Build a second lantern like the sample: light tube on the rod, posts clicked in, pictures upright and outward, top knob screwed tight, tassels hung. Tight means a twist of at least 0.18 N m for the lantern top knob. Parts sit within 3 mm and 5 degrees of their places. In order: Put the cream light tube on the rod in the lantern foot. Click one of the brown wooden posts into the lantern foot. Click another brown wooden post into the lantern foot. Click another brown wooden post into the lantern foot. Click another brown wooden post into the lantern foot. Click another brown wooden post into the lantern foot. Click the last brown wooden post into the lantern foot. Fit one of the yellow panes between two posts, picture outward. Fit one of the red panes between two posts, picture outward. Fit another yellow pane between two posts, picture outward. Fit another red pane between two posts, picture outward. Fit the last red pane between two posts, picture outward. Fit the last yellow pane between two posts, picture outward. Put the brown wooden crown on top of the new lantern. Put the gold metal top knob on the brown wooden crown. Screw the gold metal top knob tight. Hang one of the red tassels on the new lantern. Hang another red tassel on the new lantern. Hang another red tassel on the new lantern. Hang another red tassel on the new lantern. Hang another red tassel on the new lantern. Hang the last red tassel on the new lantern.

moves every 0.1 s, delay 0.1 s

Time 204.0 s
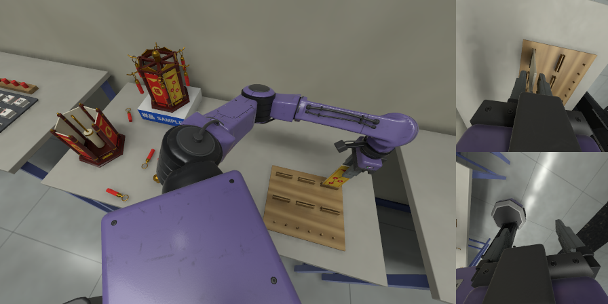C557 R604595159500600500536500407094e551579107 L600645321500600500474500403015e521596349 E569557

hold
L500494500
L500484500
L500469500e502486503
L499457500e504481503
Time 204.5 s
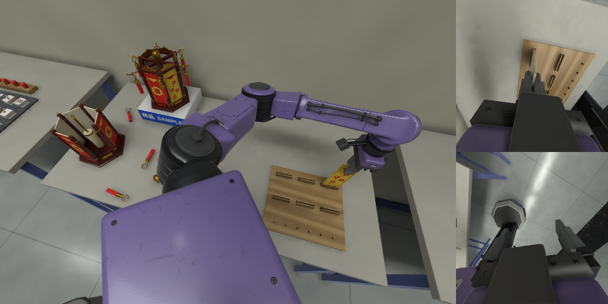C557 R604595159500600500536500407094e551579107 L600642321501600500474500403008e521595350 E569557

L499447500e506475503
L500443500e506470503
L500447500e505471502
L500459500e506475500
L500474500e504486499
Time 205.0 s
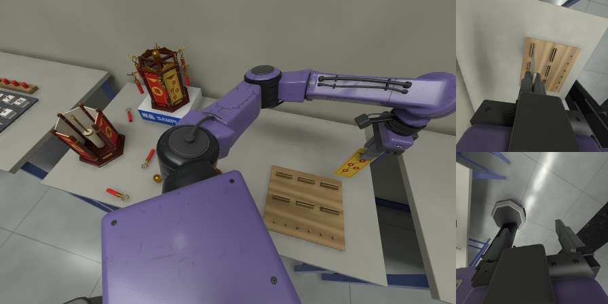C557 R604595159500600500536500407094e551579107 L600618321501600500474500403008e523583351 E569557

L500488500e503492499
L500496500e500498500
hold
hold
hold
B498500498
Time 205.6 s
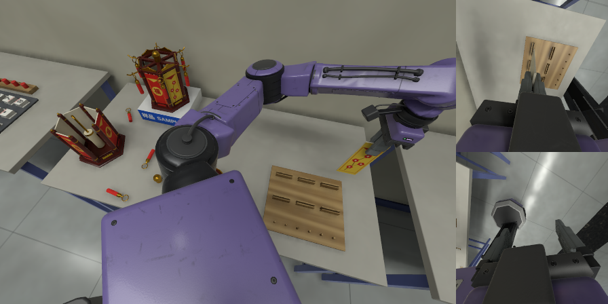C557 R604595159500600500536500407094e551580107 L600613321500600500474500403008e524579351 E569557

B491500491
B481500481
B471501471
B463501463
R495499496 L497497497 B455502456
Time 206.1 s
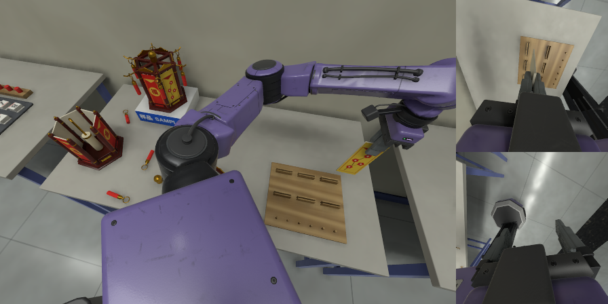C557 R604595159500600500536500407094e546579105 L600614321500600500474500403008e523579349 E569557

B447502449
B441503442
L498499499 B437504438
B434504435
L499499499 B432504435
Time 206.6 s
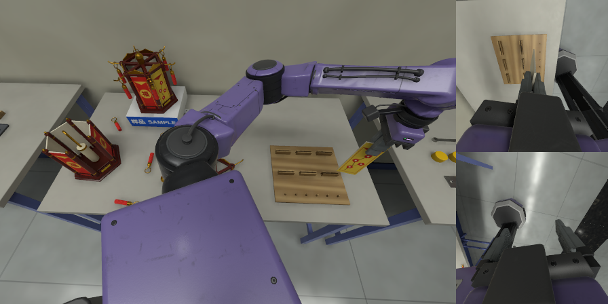C557 R604595158500600500536500407094e550580107 L600614321500600500474500403008e524579351 E569557

B431504434
B432504434
B435504437
B439504441
B445503446
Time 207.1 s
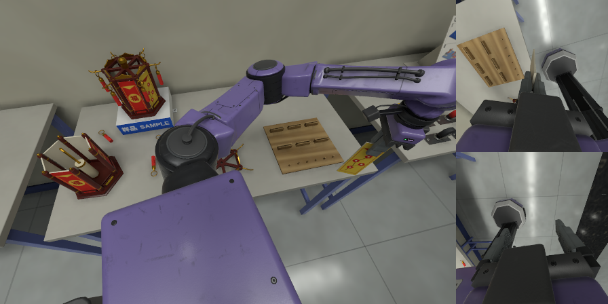C557 R604595159500600500536500407094e550580107 L600613321500600500474500403008e525579351 E569557

B451503454
L501501503 B459502461
B467502469
R502500502 B476501478
R503500502 B486501488
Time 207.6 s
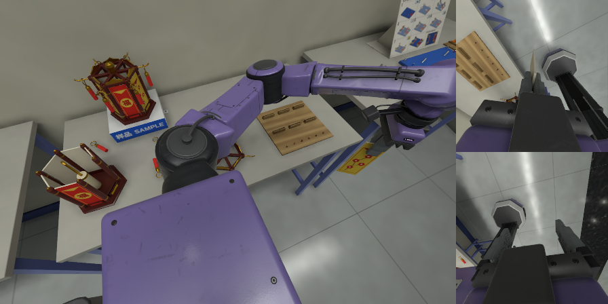C557 R604595158501600501536500407094e549580107 L601613321501600500474500403008e525579351 E569557

R503500503 L501502503
L502502503 B500501504
R503501503 B501501512
B500501521
L498499500 B500501529
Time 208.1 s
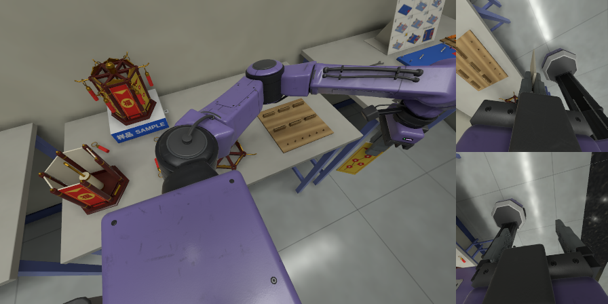C557 R604595159500600500536500407094e550579107 L600614321500600500474500403008e524579351 E569557

B500501538
R500500501 L499500502 B500501546
R502500502 B500501553
B500501559
B499501565
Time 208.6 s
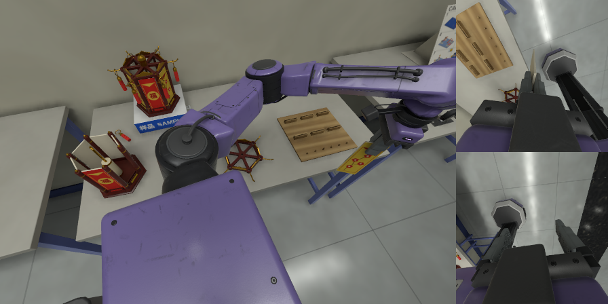C557 R604595159500600500536500407094e551579107 L600614322500600500474500403008e524579351 E569557

L498499500 B499501570
B500501575
R500500501 B500501578
B499501579
R500500501 L500500501 B499501581
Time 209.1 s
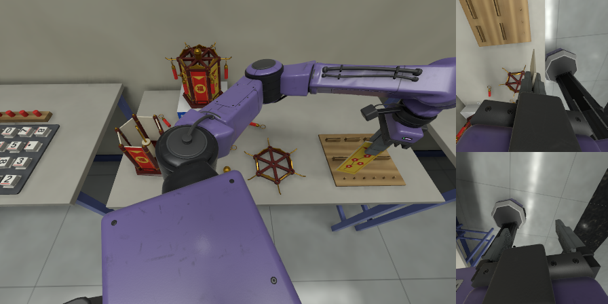C557 R604595159500600500536500407094e551579107 L600613322500600500474500403008e524579351 E569557

B499501583
B499501583
B499501581
B500501579
B500501576
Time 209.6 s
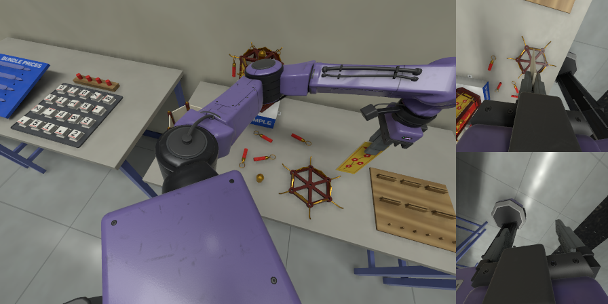C557 R604595159500600500536500407094e551579107 L600613322500600500474500403008e524579351 E569557

B499501572
B498501567
L499499499 B499501563
B499501557
B499501550
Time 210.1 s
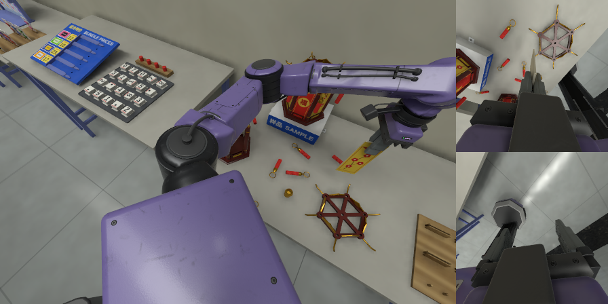C557 R604595159500600500536500407094e551579107 L600613322500600500474500403008e524579351 E569557

R500500499 B499502542
L500500499 B499502535
B499502526
L500499498 B499502518
R499500498 L501499498 B500502509
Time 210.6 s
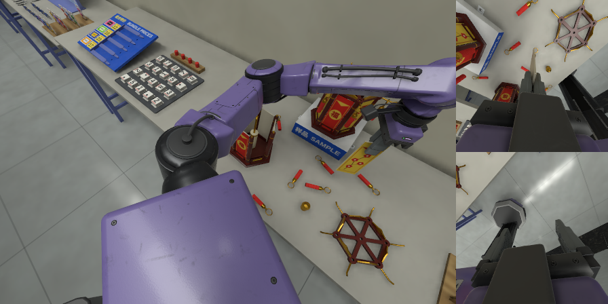C557 R604595159500600500536500407094e551579107 L600614322500600500474500403008e524579351 E569557

hold
hold
hold
hold
hold
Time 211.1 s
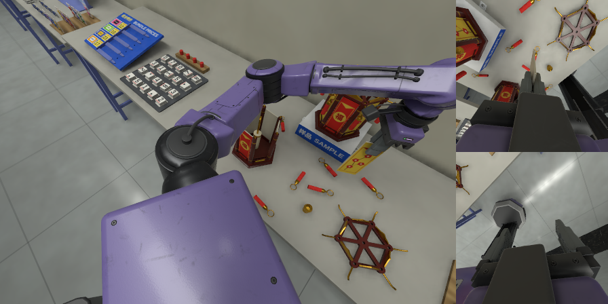C557 R604595159500600500536500407094e550580107 L600613321500600500474500403008e524579351 E569557

hold
hold
L489504503500498500500 B500500500
L476508507500495500500
L459514513500491500500
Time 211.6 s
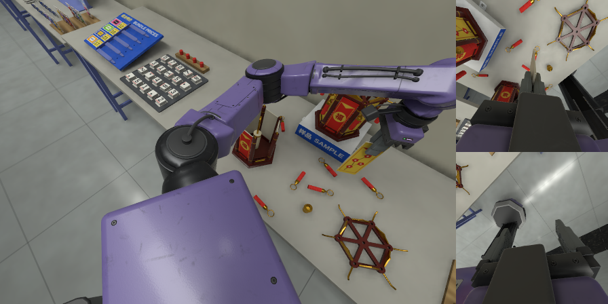C557 R604595159500600500536500407094e550580107 L599614322500600500475500403008e523579352 E569557

L447517518500489501500e450505523
L438520520499487501500e440507522
L435521520499486501500
L434523521500486501500
L434523521500486501500
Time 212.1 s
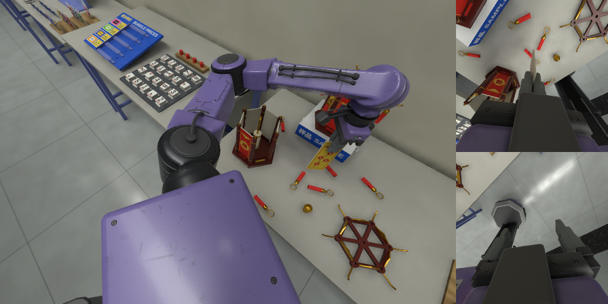C557 R604595159500600500536500407094e551580107 L575622329501600500493500400008e499582362 E569557

L434523521500486501500
L435522520499486501500
L440520519499487501500
L449518518500489501500
L464515519500493501500
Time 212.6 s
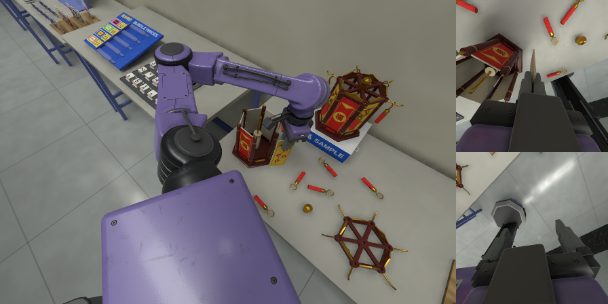C557 R604595159500600500536500407094e551580107 L545633339501600500515500401008e464574361 E569557

L479512519500496501500
L491507514
hold
hold
hold
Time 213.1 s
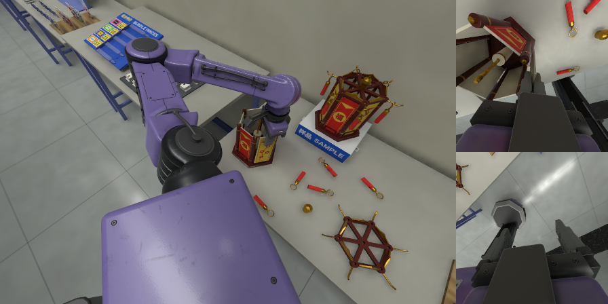C557 R604595159500600500536500407094e550580107 L535637346500600500522500402008e453570357 E569557

L498499507
L497500514501500499500
L497501514
L498502509
L500503503
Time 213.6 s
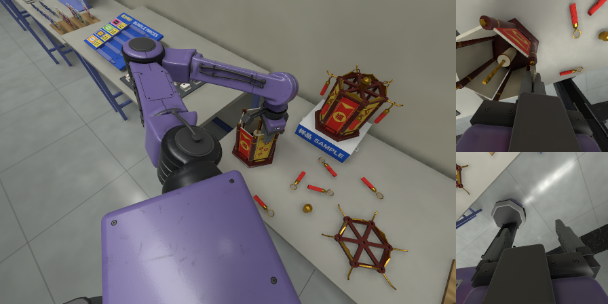C557 R604595159500600500536500407094e550580107 L534638349500600501522501402008e451569356 E569557

L500504501
L500505500
L500506500
L500508500
L500509500
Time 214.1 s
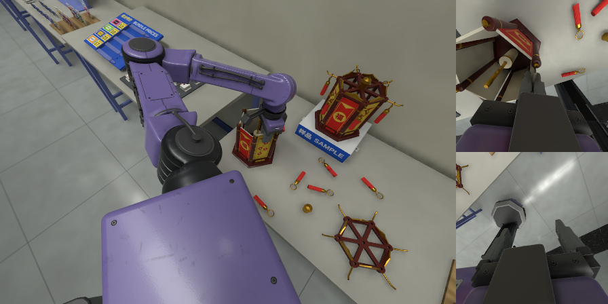C557 R604595159500600500536500407094e550580107 L534640350500600501522501402008e451570356 E569557

L500510500
L500509500
L500506500
hold
hold
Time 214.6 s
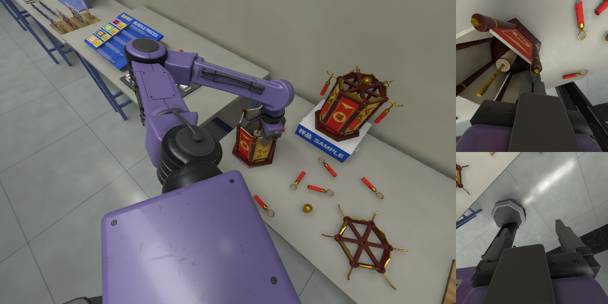C557 R604595159500600500536500407094e550580107 L534644350500600501522501402008e452570356 E569557

hold
L500500500500500500510
L500500500500500500505
hold
hold
L500499500
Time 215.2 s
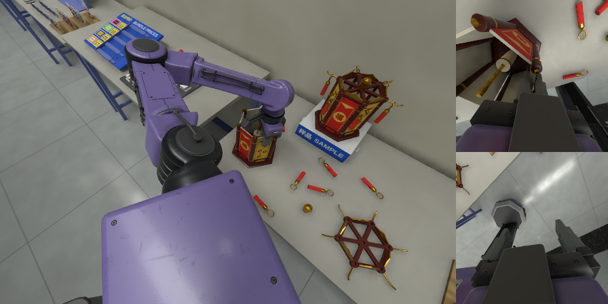C557 R604595159500600500536500407094e550580107 L534644350500600501522501402013e452570356 E569557

L500497500500505500500
L500494500500509500500
L500490500500509500500e498496499
L500487500500506500500e499496499
L499486499e497494498
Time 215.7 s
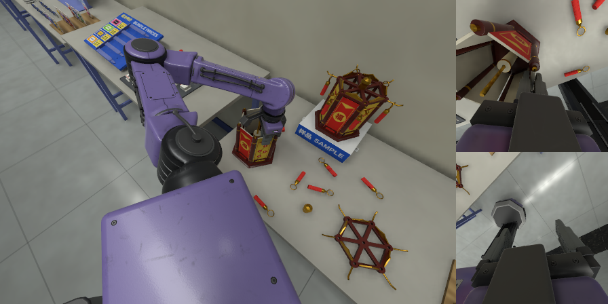C557 R604595159500600500536500407094e550580107 L534642350501600501514501401013e452570356 E569557

L499485500e496496498
L500483500
L501481500499500500540
L503480498500500500540
L506480495500498500540
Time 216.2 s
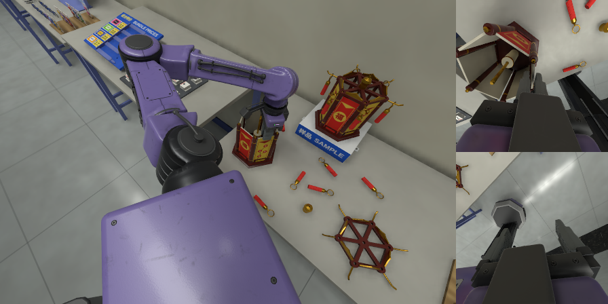C557 R604595159500600500536500407094e551579107 L534634350501600500511500401023e451568356 E569557

L515482486500496500532
L526486476500493500500
L539493466500490500500
L547501458500489500500
L551510454500488500500
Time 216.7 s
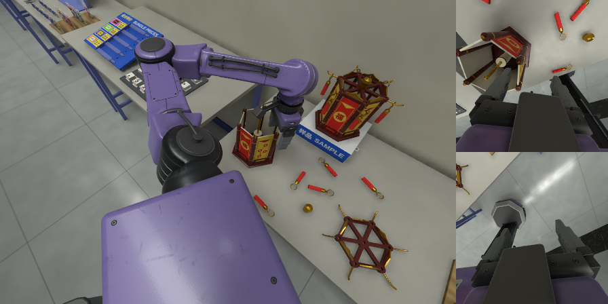C557 R604595159500600500536500407094e551579107 L543626342501600501520501402085e461572360 E569557

L551517454500488500500
L549522454499488500500
L548524454499488500500e567525491
L548526454500487499500e564524485
L548527454500487499500e563523478
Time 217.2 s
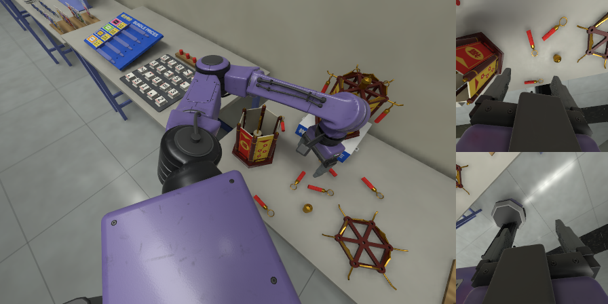C557 R604595159500600500536500407094e551579107 L566634321499600500538500408085e494585362 E569557

L548527454500487499500e558520474
L547528454500487499500e555519469
L546529454500487499500e551518465
L545530454500488499500e547517461
L545530454499488499500e544516456
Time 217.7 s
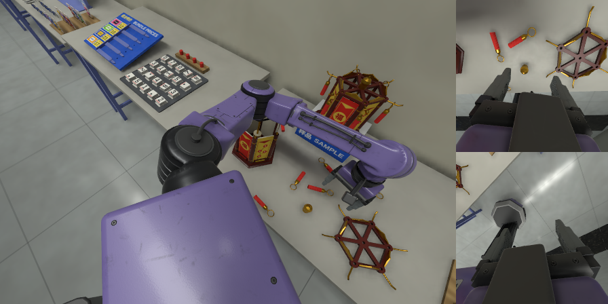C557 R604595159500600500536500407094e550580107 L589647299499600501557501418085e522595349 E569557

L544531454499487499500e540515452
L542530456500487499500e535514450
L539528459500489499500e530511450
L531523468500491498500e523508457
L523518477500493498500e515505467
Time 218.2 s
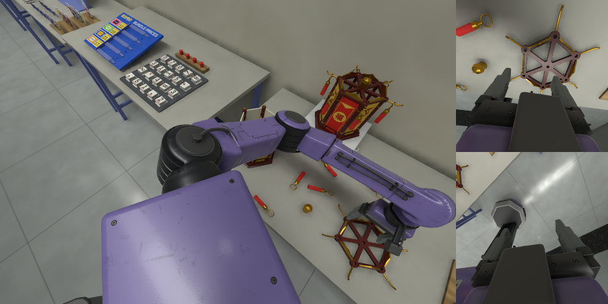C557 R604595159500600500536500407094e550579107 L609660278498600500572501430085e541601326 E569557

L512511488
L505505496
hold
hold
hold
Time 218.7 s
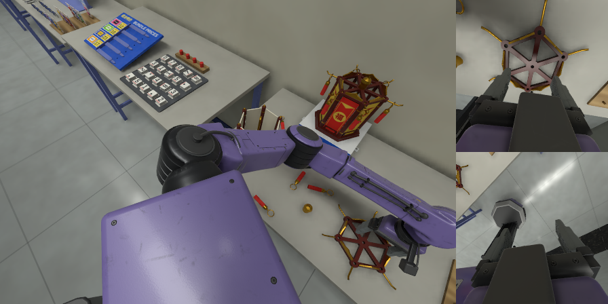C557 R604595159500600500536500407094e550579107 L615665271500600500576500435085e545602317 E569557

hold
hold
L500500501
hold
L500500501
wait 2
L500510500
L500520500
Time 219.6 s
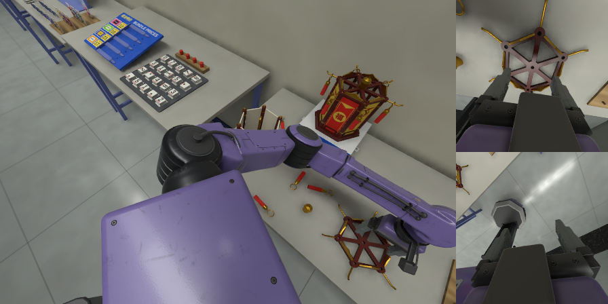C557 R604595159500600500536500407094e550580107 L615665272500600500576500435085e545602317 E569557

L500528500
L501530499e497513490
L501528499e497513490
L500523500e497511492
L500513500
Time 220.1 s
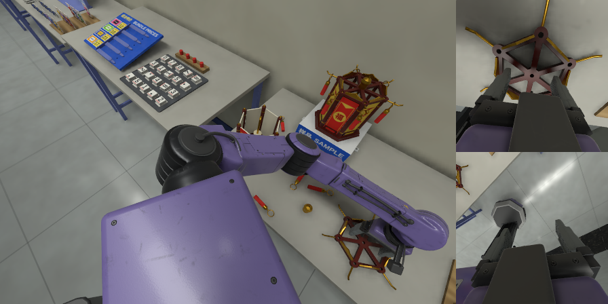C557 R604595159500600500536500407094e550579107 L615677271500600500576500435085e545607314 E569557

L500505501500500500460
L500501500499500500460
L499500500500499500460
L499500500500499500460
L500500500500500500460
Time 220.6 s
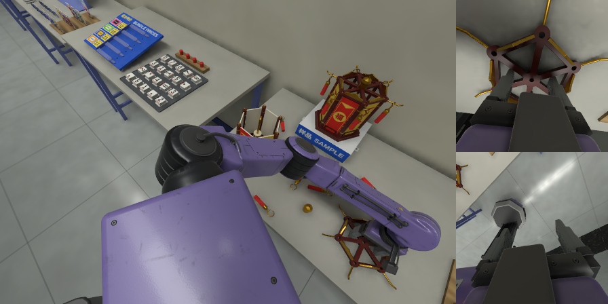C557 R604595159500600500536500407094e551579107 L615680271500600500576500435071e544608312 E569557

hold
hold
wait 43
L499498500
L498490502
L496481506500499500500
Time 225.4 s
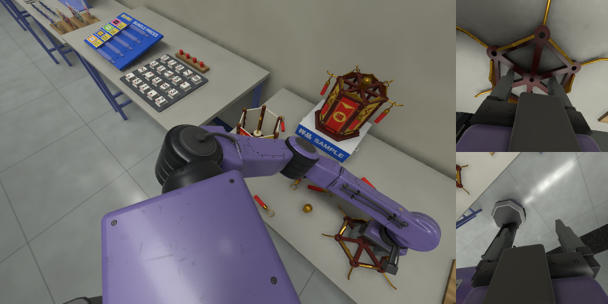C557 R604595159500600500536500407094e550579107 L615680271500600500576500435071e544608313 E569557

L489474516500497500500
L482470526500496500500e485492538
L474465538500495500500e478490548
L469460545500493501500e472485552
L466458549500492501500e469480552
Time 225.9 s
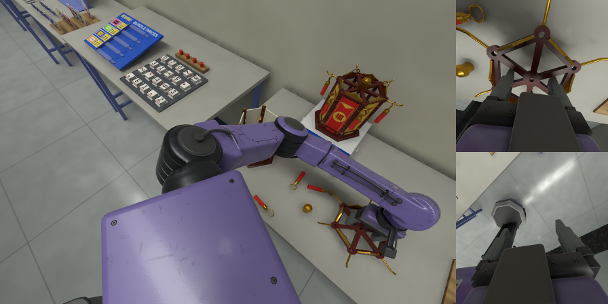C557 R604595159500600500536500407094e550579107 L608667282501600500580499440071e539604327 E569557

L466458550500492501500e466478548
L466460551500493501500e463477544
L466461552500493501500e460477539
L466462553500493501500e458476535
L466463554500492501500e455476531
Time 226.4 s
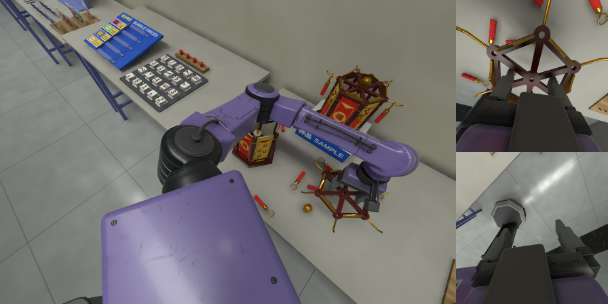C557 R604595159500600500536500407094e550580107 L592648306501600500586499450071e522595349 E569557

L466465555500492501500e455476526
L466466556500493501500e452478522
L466468557500493501500e452481517
L467470559500493501500e452482513
L467474559500492501500e454483509
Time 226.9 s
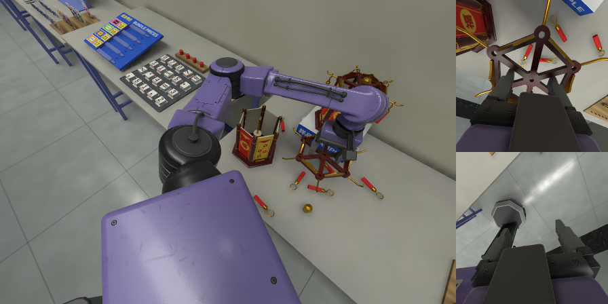C557 R604595159500600500536500407094e550580107 L576632332500600500592499460071e500584361 E569557

L469477558500493501500e456485506
L473482551501494500500
L477486542501495500500
L479492529
L481497518500498501500
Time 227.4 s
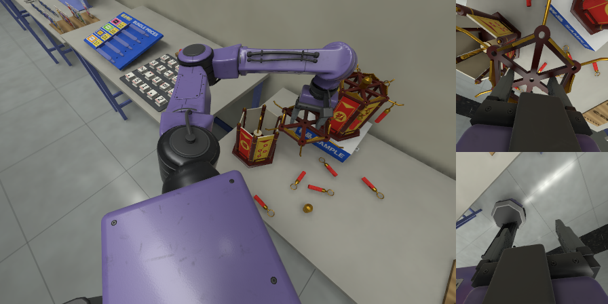C557 R604594159500600500536500407094e551579107 L563622355500600500595500469071e481577363 E569557

L487500509
hold
hold
hold
hold
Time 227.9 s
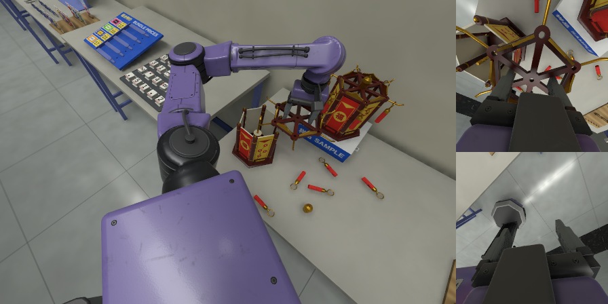C557 R604594159500600500536500407094e551579107 L559622358500600500596500471071e476576363 E569557

hold
L499499499
hold
hold
hold
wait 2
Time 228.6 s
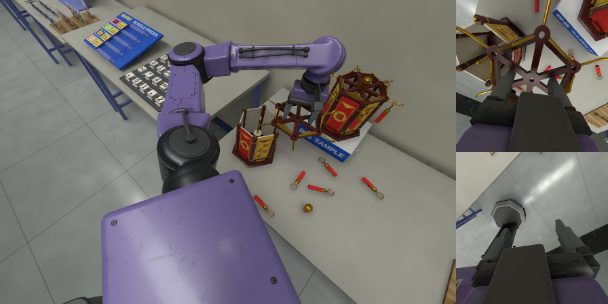C557 R604594159500600500536500407094e551579107 L559622358500600500596500471071e476576363 E569557

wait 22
L488499503
L476500507
L461500512
L453501515
L449501516e450484483
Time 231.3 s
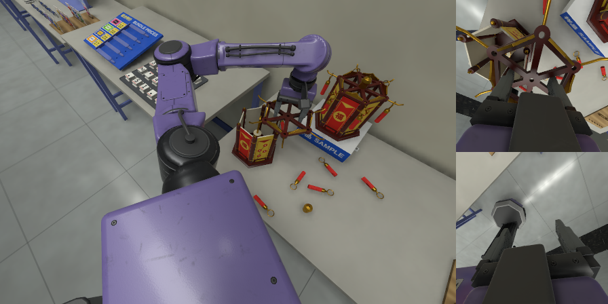C557 R604594159500600500536500407094e550579107 L549622361500600500596500471071e467574362 E569557

L452501514499500500500
L462502511
L473503508500500500500
L486505505
L495507502
